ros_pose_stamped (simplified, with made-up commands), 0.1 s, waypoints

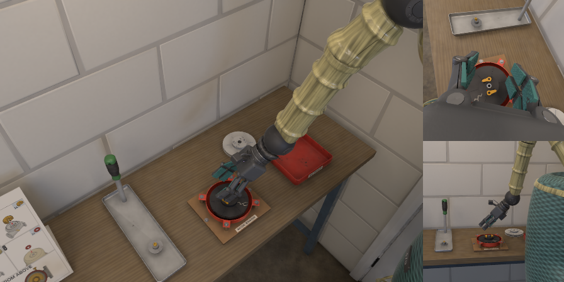R 693 -67 129, 53 40 -75, 55 -83 -6, 68. Base. Camera 462 503 1042, 28 -59 -76, -91 -42 0
pose: {position: {x: 0.6926, y: -0.0675, z: 0.1294}, orientation: {x: -0.898, y: -0.259, z: -0.330, w: 0.129}}
gripper: {position: 0.0681}
base: {forward: 0.0000, left: 0.0000, turn_left: 0.000}

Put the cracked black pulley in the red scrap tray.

pose: {position: {x: 0.6517, y: -0.1007, z: 0.1113}, orientation: {x: -0.875, y: -0.290, z: -0.367, w: 0.127}}
base: {forward: 0.0007, left: 0.0000, turn_left: 0.000}
